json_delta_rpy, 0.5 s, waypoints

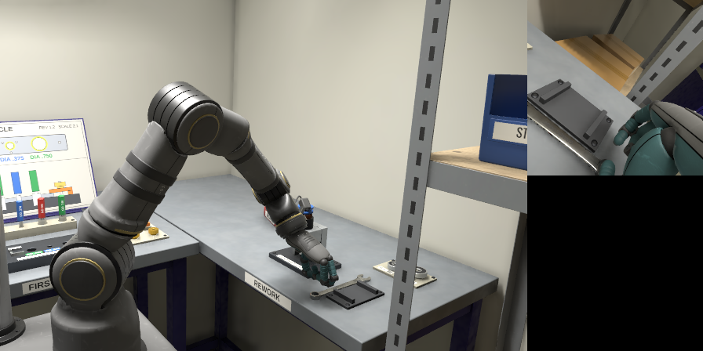R 482 -63 29, 21 0 -98, 1 -100 0, 12, tips 14 21 90, 15 55 91, 6 37 62. Base. Camera -156 -685 466, 60 77 -24, 80 -60 4

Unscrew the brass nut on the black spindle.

{"arm": {"position": {"x": 0.4, "y": -0.3, "z": -33.2}, "rotation": {"roll": 0.0, "pitch": 0.0, "yaw": 0.5}, "thumb": {"thumb_x": 0.0, "thumb_y": 1.0, "thumb_z": 1.0}, "index": {"index_x": -1.0, "index_y": 2.0, "index_z": 1.0}, "middle": {"middle_x": -1.0, "middle_y": 0.0, "middle_z": 0.4}}, "base": {"forward": -0.1, "left": -0.1, "turn_left": 0.0}}
